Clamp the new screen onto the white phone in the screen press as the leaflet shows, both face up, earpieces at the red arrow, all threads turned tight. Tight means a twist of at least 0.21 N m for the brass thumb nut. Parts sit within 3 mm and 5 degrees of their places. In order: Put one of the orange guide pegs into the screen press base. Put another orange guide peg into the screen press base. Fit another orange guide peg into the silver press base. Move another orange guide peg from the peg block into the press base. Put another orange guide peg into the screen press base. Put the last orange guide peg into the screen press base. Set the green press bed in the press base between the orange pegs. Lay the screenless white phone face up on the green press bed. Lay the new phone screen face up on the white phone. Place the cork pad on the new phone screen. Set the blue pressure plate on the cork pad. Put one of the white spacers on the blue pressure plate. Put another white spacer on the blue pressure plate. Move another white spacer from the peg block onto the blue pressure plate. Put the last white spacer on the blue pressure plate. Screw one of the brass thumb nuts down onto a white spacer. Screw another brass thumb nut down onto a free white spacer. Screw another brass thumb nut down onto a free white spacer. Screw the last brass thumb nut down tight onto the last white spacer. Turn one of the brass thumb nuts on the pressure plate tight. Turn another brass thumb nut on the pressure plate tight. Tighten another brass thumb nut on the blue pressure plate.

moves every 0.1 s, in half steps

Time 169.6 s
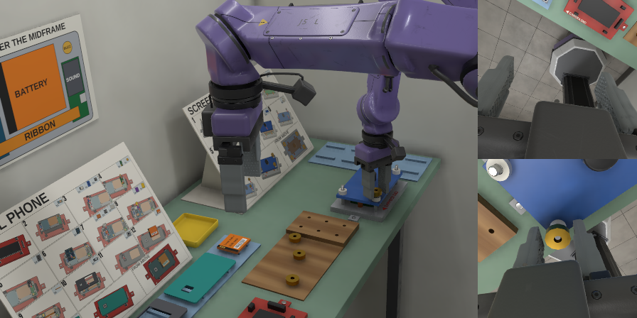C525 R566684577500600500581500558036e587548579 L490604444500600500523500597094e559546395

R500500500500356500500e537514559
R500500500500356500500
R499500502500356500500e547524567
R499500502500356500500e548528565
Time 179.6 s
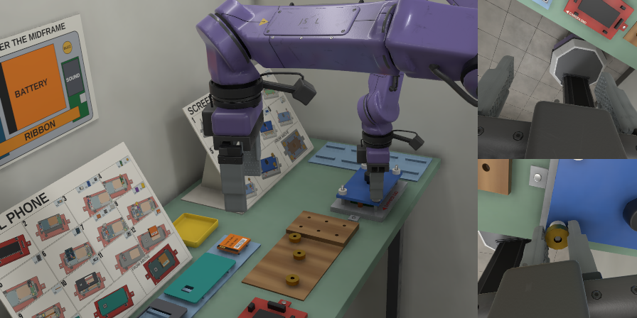C525 R566684578500600500525500597025e595551591 L490603444500600500523500597094e559546395

R500500500500646500500e457478439
R500500500500644500500
R500500500500644500500
R500500500499644502500
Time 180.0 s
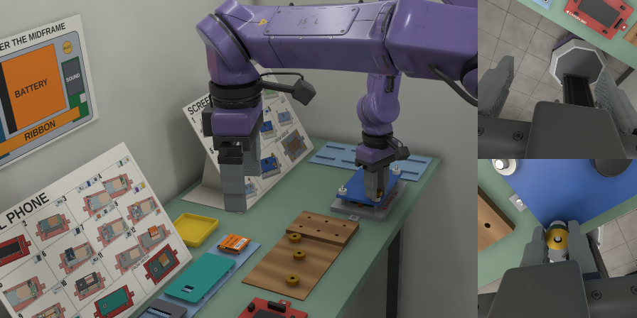C525 R566684578500600500586500551025e588548582 L490604444500600500523500597094e559545395

R499500502500644500500
R499500502500644500500
R499500502500644500500
R499500502502644501500
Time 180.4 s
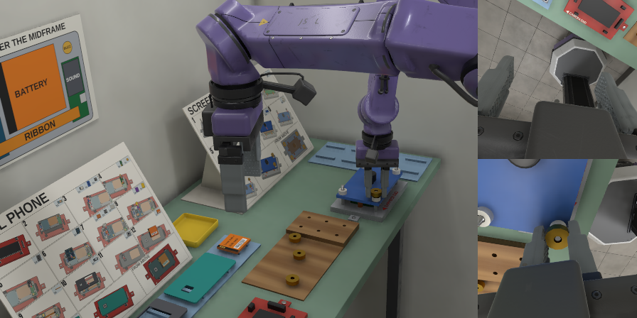C525 R566684578500600500597500475025e584547575 L490604444500600500523500597094e559545395

R499500502502644501500
R500500500500644500500
R500500500500644500500
R500500500500644500500
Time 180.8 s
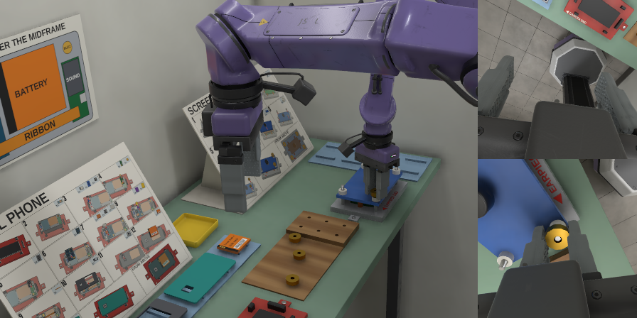C525 R566684578500600500550500414025e582547571 L490604444500600500523500597094e559545395

R500500500500638500500
R500500500502600501500
R500500500502558501500
hold
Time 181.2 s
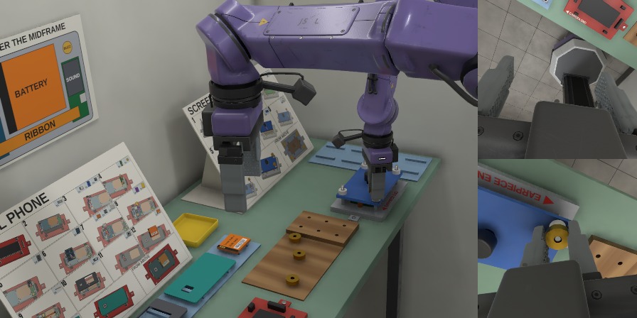C525 R566685578500600500500500400025e581547569 L490604444500600500523500597094e559545395

hold
hold
hold
R500498500500500500513
